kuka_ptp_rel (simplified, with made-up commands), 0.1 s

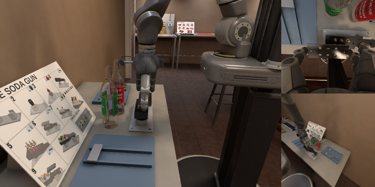R joints -17 19 15 132 -20 34 115, 395 198 151, 1 0 -100, 12 -99 1, 126, tips 0 -76 176, 30 98 175, 0 73 179, -30 95 176. Torso joints 762. Base. Camera 298 879 451, 15 -91 -39, -98 -17 2

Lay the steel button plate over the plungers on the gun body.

PTP_REL {A1 1.36, A2 0.61, A3 -0.92, A4 0.45, A5 0.28, A6 -1.38, A7 -1.72}
GRIP(111.0)
